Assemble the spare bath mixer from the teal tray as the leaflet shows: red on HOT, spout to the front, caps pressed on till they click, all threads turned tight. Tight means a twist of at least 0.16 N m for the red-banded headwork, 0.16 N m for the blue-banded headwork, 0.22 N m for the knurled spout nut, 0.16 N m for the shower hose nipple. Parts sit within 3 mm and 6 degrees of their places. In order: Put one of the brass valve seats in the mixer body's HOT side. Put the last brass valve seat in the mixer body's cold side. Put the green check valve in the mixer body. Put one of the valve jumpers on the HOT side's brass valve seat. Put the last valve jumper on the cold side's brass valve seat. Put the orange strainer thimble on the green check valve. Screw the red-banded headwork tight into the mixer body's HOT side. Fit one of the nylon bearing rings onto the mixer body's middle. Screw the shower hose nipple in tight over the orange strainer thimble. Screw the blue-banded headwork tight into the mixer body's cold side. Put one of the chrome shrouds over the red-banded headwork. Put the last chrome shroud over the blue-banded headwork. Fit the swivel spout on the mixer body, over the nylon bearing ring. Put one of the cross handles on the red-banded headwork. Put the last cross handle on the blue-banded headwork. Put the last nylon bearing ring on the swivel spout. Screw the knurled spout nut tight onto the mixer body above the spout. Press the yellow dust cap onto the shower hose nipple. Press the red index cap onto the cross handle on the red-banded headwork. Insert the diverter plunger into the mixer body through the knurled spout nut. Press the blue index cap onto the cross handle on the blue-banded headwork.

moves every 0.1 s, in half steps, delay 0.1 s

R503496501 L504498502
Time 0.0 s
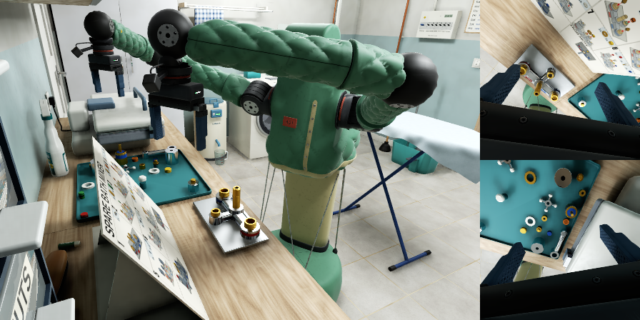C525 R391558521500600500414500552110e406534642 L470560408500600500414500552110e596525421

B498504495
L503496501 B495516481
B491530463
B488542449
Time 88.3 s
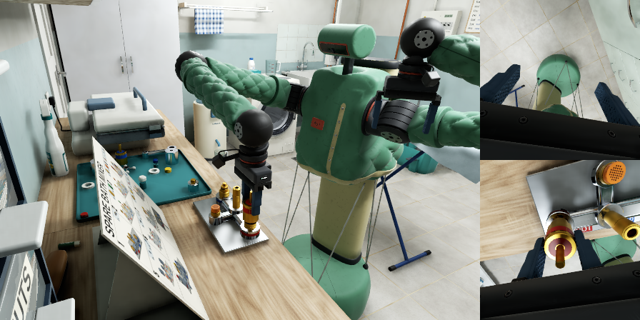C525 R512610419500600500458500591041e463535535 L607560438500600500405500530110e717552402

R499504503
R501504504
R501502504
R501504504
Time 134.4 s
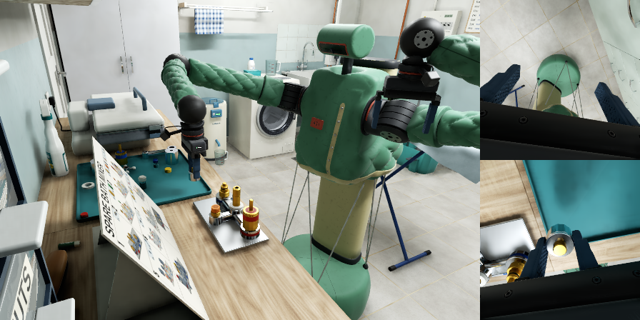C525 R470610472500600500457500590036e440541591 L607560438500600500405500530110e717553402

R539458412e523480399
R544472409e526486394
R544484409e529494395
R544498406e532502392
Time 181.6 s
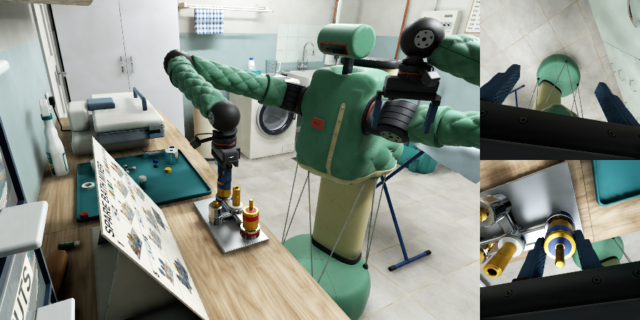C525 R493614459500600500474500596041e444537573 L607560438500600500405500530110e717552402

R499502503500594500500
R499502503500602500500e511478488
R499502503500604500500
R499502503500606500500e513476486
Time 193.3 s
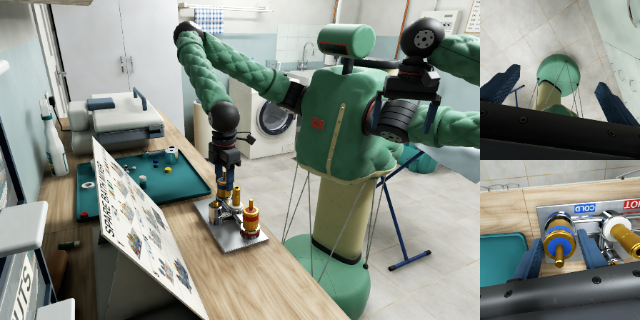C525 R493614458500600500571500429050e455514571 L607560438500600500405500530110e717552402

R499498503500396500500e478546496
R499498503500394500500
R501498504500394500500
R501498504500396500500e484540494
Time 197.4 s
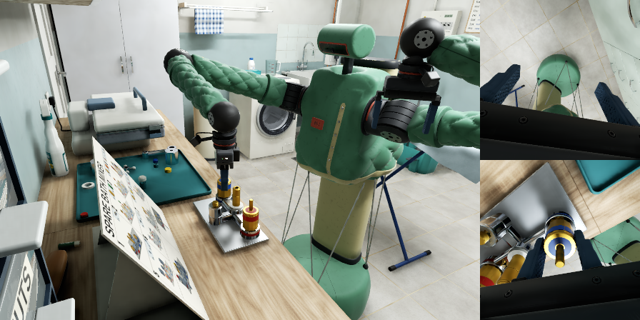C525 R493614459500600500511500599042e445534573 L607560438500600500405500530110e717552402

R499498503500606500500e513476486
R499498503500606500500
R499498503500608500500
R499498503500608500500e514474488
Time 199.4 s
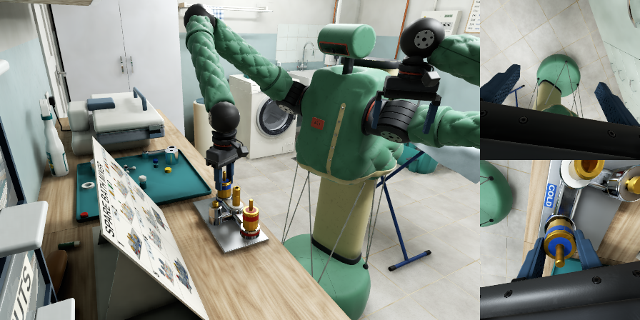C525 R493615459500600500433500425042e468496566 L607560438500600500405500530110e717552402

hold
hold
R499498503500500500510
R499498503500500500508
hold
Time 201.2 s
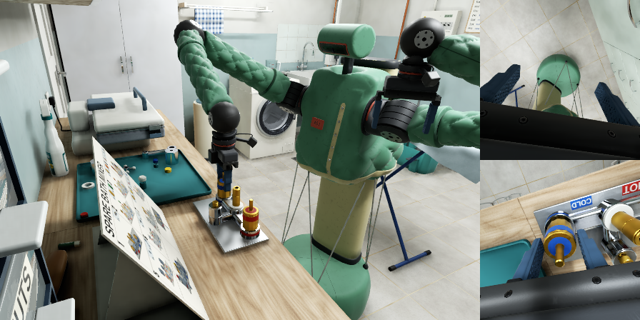C525 R493615459500600500554501416050e455514571 L607560438500600500405500530110e717552402

R499498503500392500500
R501498502498394501500
R499498503500396500500e481542496
R499498503500396500500
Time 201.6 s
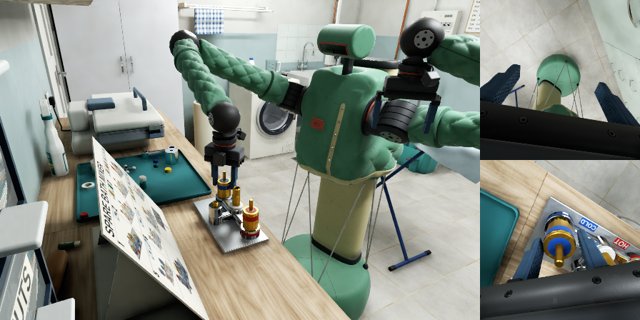C525 R493615459500600500598500480050e450523572 L607560437500600500405500530110e717552402

R501496502500392500500e484540494
R502498503500394500500
R499498503500394500500e487536495
R499500503500394500500
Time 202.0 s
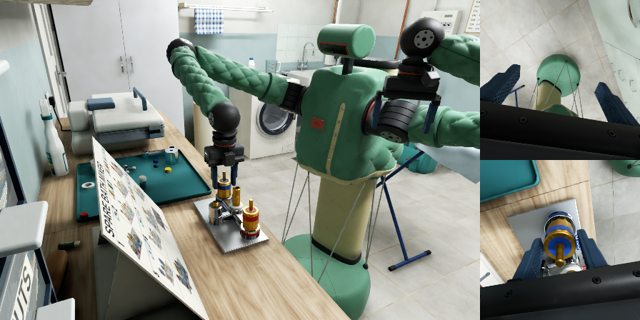C525 R493615459500600500582500557050e447530573 L607560438500600500405500530110e717552402

R499496503500394500500e488536494
R501498504500394500500
R499496503500394500500e492532491
R501498502500394500500
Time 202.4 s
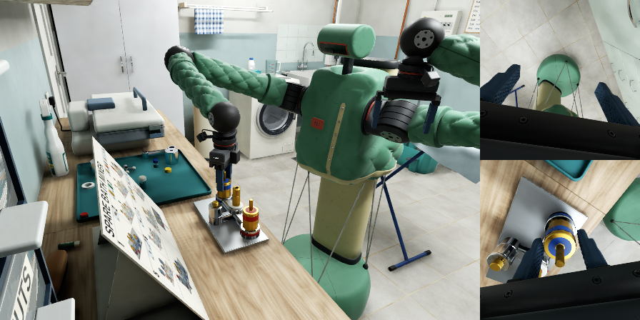C525 R493615459499600500517500599050e445536573 L607560438500600500405500530110e717552402

R501498502500394500500e493532490
R501500504502394499500
R499496503500396500500e494528492
R499496503500392500500
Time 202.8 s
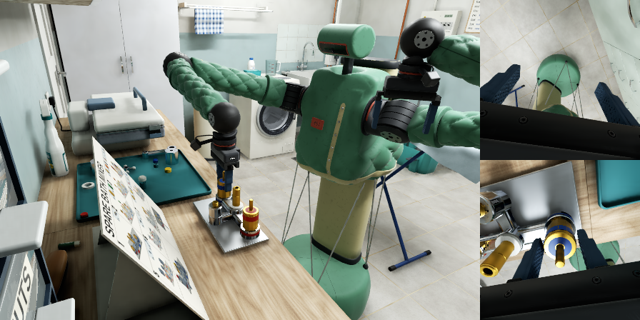C525 R493615459500600500441500581050e443542573 L607560438500600500405500530110e717552402

R499498503500394500500e496524491
R501498502500396500500
R502496503500406500500
R501498504500428500500e499518491
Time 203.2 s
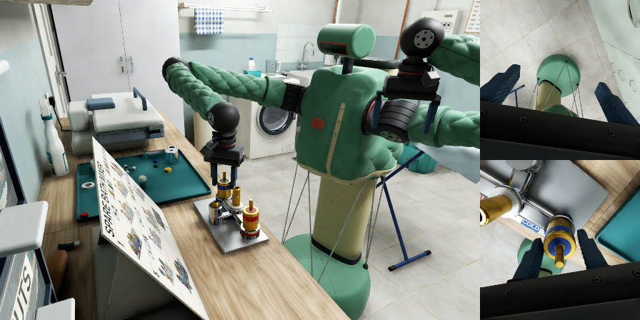C525 R493615459500600500401500514050e442546573 L607560438500600500405500530110e717552402

R499498503500454500500
R501498502500480500500
hold
hold
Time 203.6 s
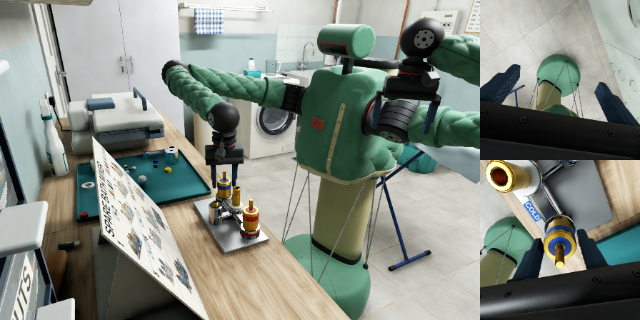C525 R493615459500600500401500486050e441547573 L607560438500600500405500530110e717552402

R499498503500502500460
R499498503500500500460
R499496503500500500460
R499496503500500500460
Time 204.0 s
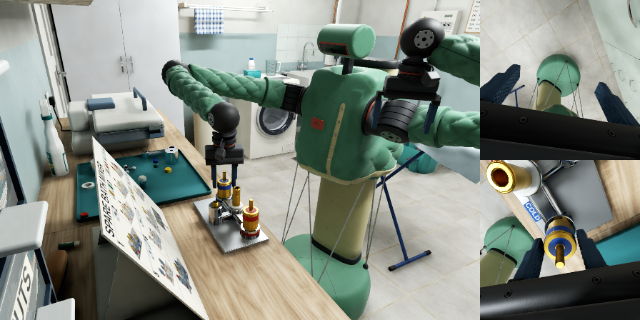C525 R493615459500600500401500486041e441547573 L607560438500600500405500530110e717552402

R499496503500504500500
R499496503500522500500
R499496503500544500500
R499496503500570500500e504490492
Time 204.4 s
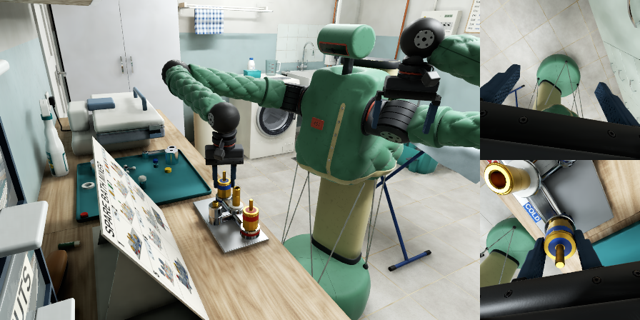C525 R493615459500600500400500498041e442547573 L607560438500600500405500530110e717552402

R499496503500590500500
R499496503500600500500e505482494
R499496503500600500500
R499498503500604500500
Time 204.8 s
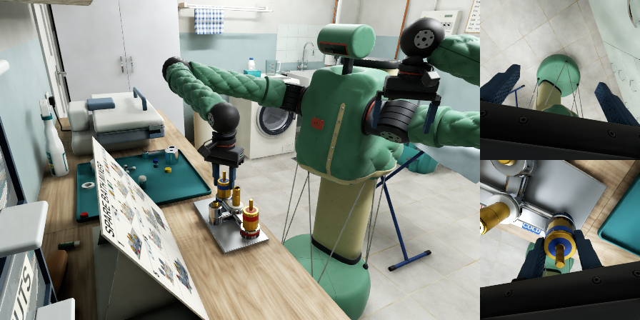C525 R493615459500600500420500560041e443542573 L607560438500600500405500530110e717552402

R499496503500602500500e509480489
R499496503500600500500
R499498503500602500500
R499498503500602500500e511478488
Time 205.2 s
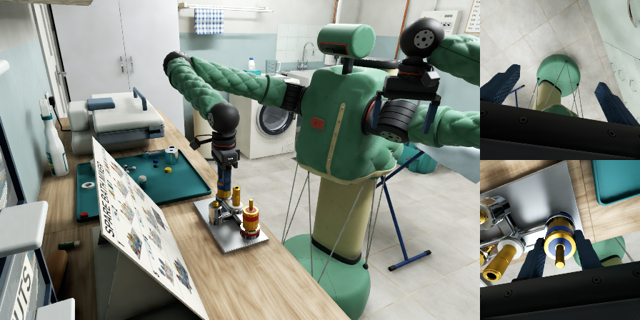C525 R493615459500600500485500599041e444538573 L607560438500600500405500530110e717552402

R499498503500600500500
R499498503500602500500
R499498503501602502500e511478488
R499498503501602502500
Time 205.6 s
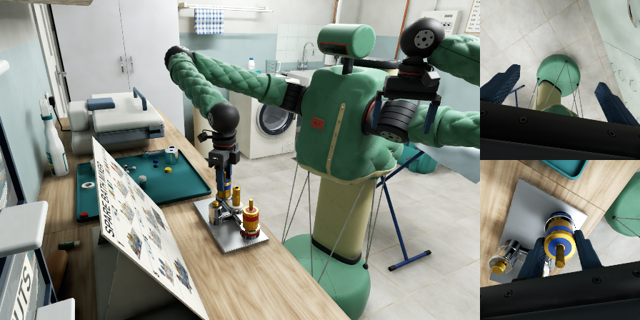C525 R493615459500600500557500582041e446532573 L607560438500600500405500530110e717552402

R499498503500602500500e514474485
R499498503500602500500
R499498503500602500500
R499498503500602500500e517472486
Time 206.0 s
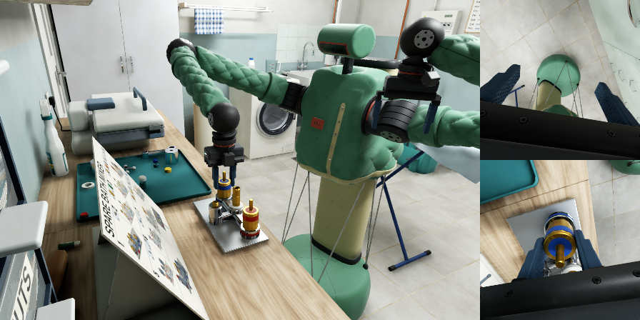C525 R493615459500600500598500519041e449525572 L607560438500600500405500530110e717552402

R499498503500598500500
R499496503500584500500
R499496503500564500500
R499496503500540500500
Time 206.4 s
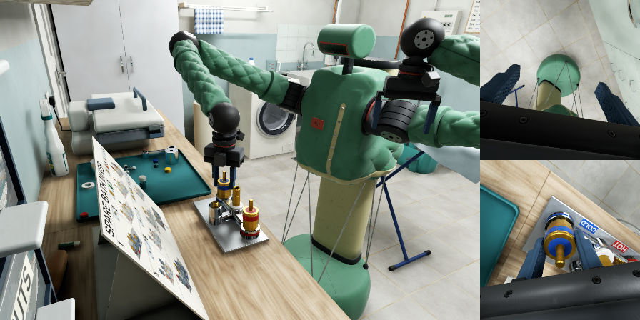C525 R493615458500600500590500457042e452520572 L607560437500600500405500530110e717552402

R499496503500524500500
hold
hold
R499496503500504500510
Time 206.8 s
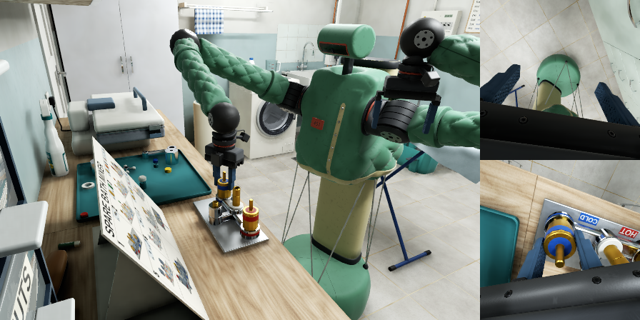C525 R493615459500600500583500445041e452519572 L607560438500600500405500530110e717552402

hold
hold
hold
hold
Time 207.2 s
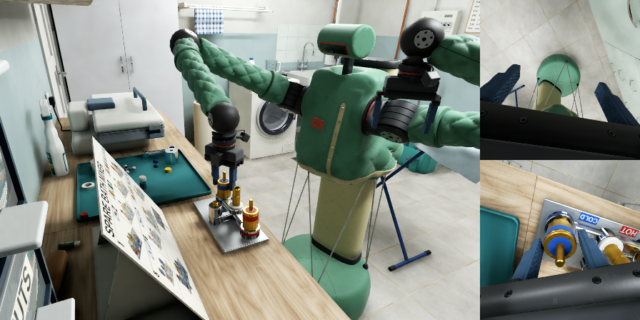C525 R493615459500600500583500444051e452519572 L606560438500600500405500530110e717552402

R502498503
hold
hold
hold
R499484503
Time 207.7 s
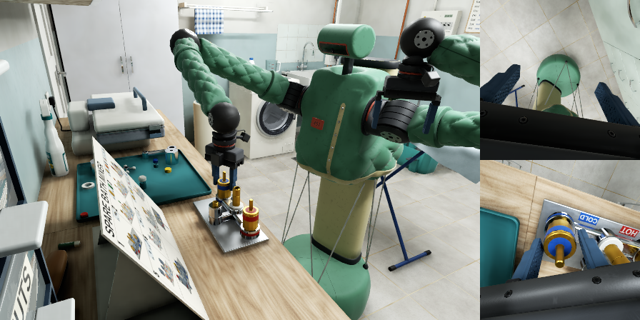C525 R493615459500600500582500443051e452519571 L607560438500600500405500530110e717552402

R499468503e505490497
R496444505500498500500e508480504
R488424508500494500500e506480515
R470414516500488500500e500486532
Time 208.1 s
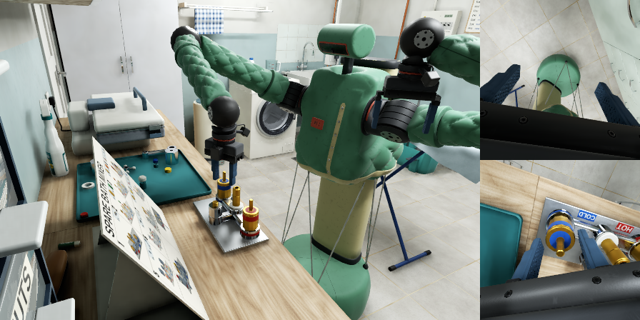C525 R493607459500600500583500444051e454514575 L607560438500600500405500530110e717552402

R449416525500480500500e494494541
R431432533500472500500e486506546
R417442538500468500513e483514549
R413458539500466500500e480522548
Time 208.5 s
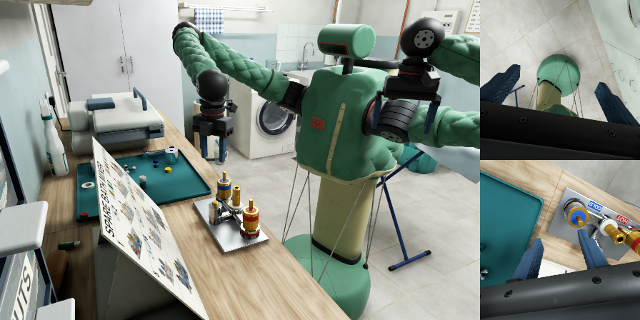C525 R480590464500600500591500459051e451513588 L606560438500600500405500530110e717552402

R411468540500464500500e480526545
R412478542500462500500e481530540
R409482541501464502500e482532537
R409488541501464502500e482532534
